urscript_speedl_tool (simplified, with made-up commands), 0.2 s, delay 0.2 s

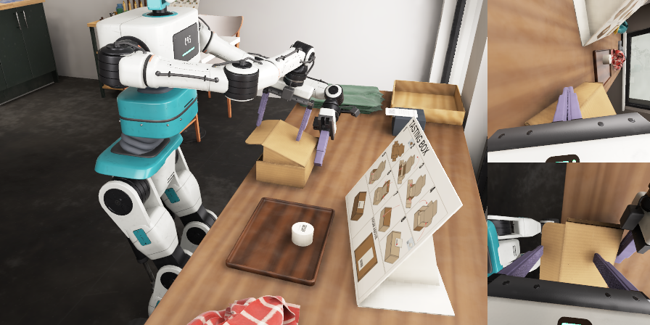R 108 563 1302, -23 97 9, 91 24 -34, 128. L 234 655 1246, -28 61 -74, -22 -79 -57, 0. Base. Camera 685, -1 47 88, 100 1 0

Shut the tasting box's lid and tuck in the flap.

right: speedl(in_tool([0.001, -0.021, 0.017, -0.33, 0.02, 0.00]), a=5)
right: rq_move(0)
left: speedl(in_tool([0.000, 0.000, 0.000, 0.00, 0.00, 0.00]), a=5)
left: rq_move(245)
set_base([0.000, 0.000, 0.00])
